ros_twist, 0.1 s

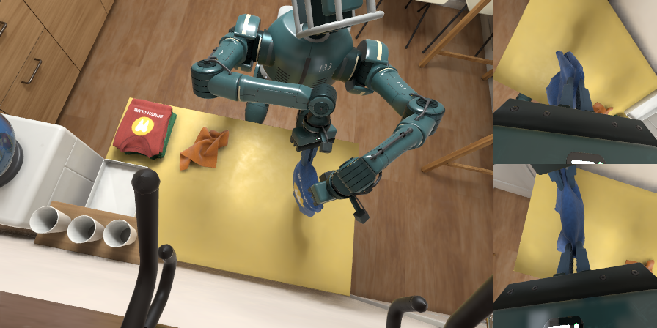R 439 50 1052, 38 12 -92, 48 -87 9, 7. L 546 99 1050, 5 -6 -100, 48 -87 8, 7. Base. Camera 750 -115 1796, -33 -1 -94, -20 98 6

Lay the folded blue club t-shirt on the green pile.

right_twist: {linear: {x: 0.039, y: -0.101, z: 0.031}, angular: {x: -0.09, y: -0.07, z: 0.46}}
right_gripper: {position: 0.005}
left_twist: {linear: {x: 0.008, y: -0.036, z: 0.035}, angular: {x: -0.14, y: -0.06, z: 0.50}}
left_gripper: {position: 0.005}
cmd_vel: {linear: {x: 0.000, y: 0.000}, angular: {z: 0.00}}
